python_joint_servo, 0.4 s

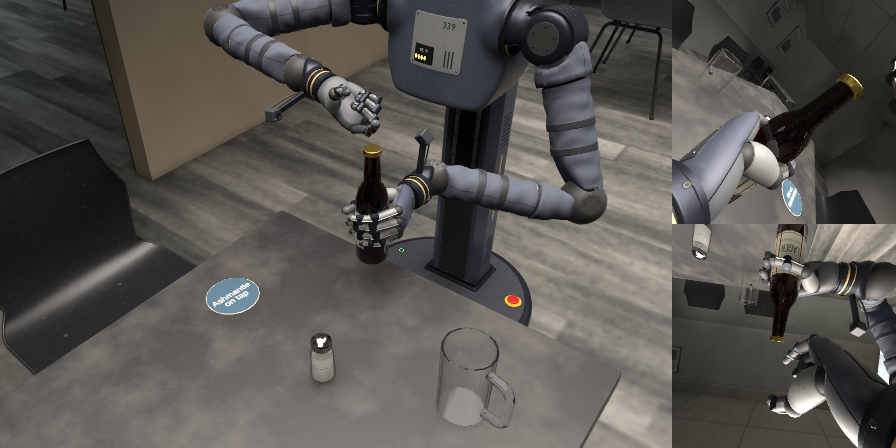R joints 83 41 -91 120 -19 -4 -50, 489 77 333, 48 71 51, -22 66 -72, 36, tips 15 12 124, 15 82 126, 6 44 74, -10 40 66, -22 39 60. L joints 9 28 -46 120 125 56 -19, 537 94 148, 81 -59 -1, -59 -81 -6, 14, tips 15 -28 122, 20 -63 123, 4 -52 123, -12 -56 119, -28 -74 109. Torso joints 593. Camera 1232 648 787, -61 -52 -59, -63 77 -3
right.servo_j([1.442, 0.722, -1.585, 2.103, -0.335, -0.068, -0.879])
right.gripper.move(0.036)
right.move_thumb(0.015, 0.012, 0.124)
right.move_index(0.015, 0.082, 0.126)
right.move_middle(0.006, 0.044, 0.074)
right.move_ring(-0.010, 0.040, 0.066)
right.move_little(-0.022, 0.039, 0.060)
left.servo_j([0.162, 0.486, -0.805, 2.095, 2.176, 0.974, -0.336])
left.gripper.move(0.014)
left.move_thumb(0.015, -0.028, 0.122)
left.move_index(0.020, -0.063, 0.123)
left.move_middle(0.004, -0.052, 0.123)
left.move_ring(-0.012, -0.056, 0.119)
left.move_little(-0.028, -0.074, 0.109)
torso.move(0.593)

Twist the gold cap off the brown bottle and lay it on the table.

right.servo_j([1.311, 0.706, -1.501, 2.144, -0.244, -0.161, -0.765])
right.move_little(-0.021, 0.039, 0.060)
left.servo_j([0.164, 0.487, -0.805, 2.100, 2.185, 0.978, -0.347])
left.gripper.move(0.000)
left.move_thumb(0.017, -0.059, 0.110)
left.move_index(0.020, -0.052, 0.120)
left.move_middle(0.005, -0.050, 0.122)
left.move_ring(-0.012, -0.054, 0.119)
left.move_little(-0.028, -0.071, 0.109)
